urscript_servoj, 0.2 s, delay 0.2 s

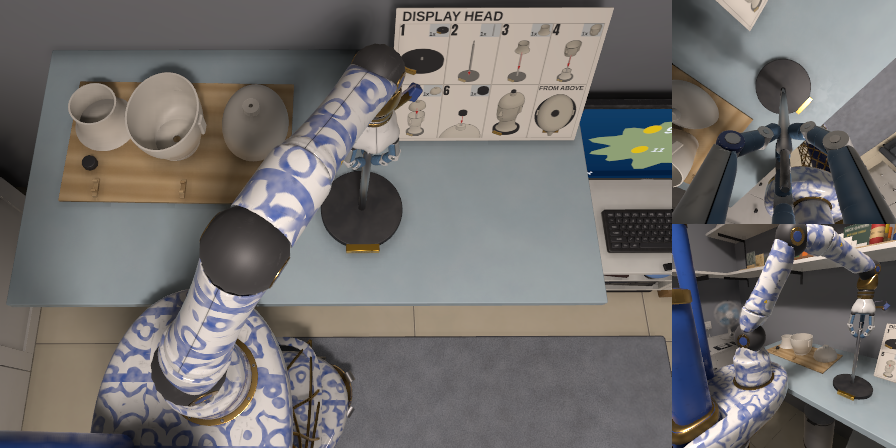R joints 62 22 32 92 -11 71 143, 434 -259 267, -1 0 -100, -98 -17 1, 11, tips 0 -13 146, 12 7 146, -13 6 146. Torso joints 572. Base. Camera -27 -206 1213, 33 0 -94, 1 -100 0
servoj([1.0747, 0.3771, 0.5577, 1.6057, -0.1979, 1.2317, 2.4881])
rq_move(236)
set_thumb([0.000, -0.013, 0.146])
set_index([0.012, 0.007, 0.146])
set_middle([-0.013, 0.006, 0.146])
set_torso([0.572])
set_base([0.000, 0.000, 0.0000])

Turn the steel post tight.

servoj([1.0824, 0.3767, 0.5657, 1.6068, -0.2025, 1.2321, 2.4309])
rq_move(229)
set_thumb([0.000, -0.015, 0.146])
set_index([0.013, 0.008, 0.146])
set_middle([-0.015, 0.007, 0.146])
set_base([0.000, 0.000, -0.0001])
